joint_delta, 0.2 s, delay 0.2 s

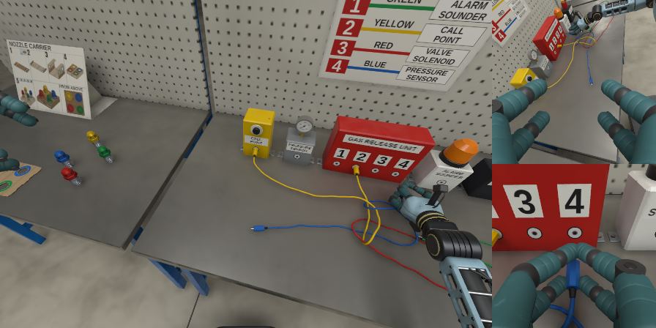R joints -24 28 21 109 23 -25 102, 496 -486 927, 90 -22 -37, -24 -97 -1, 0, tips 19 -2 131, 19 8 132, -19 11 130, -19 -14 130. L joints 18 57 36 112 -50 107 -145, 340 307 1280, 18 -87 -46, -93 0 -36, 51, tips 19 33 131, 19 -33 131, -19 -33 131, -19 33 131. Torso joints 758. Base. Head 0 48. Camera 131 0 1456, 67 0 -74, 0 -100 0

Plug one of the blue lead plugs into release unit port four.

R509490496484492517496500t500524484i500464474m500469480r500532481 L500499501500500500500501t500500500i500500500m500500500r500500500 B500500500
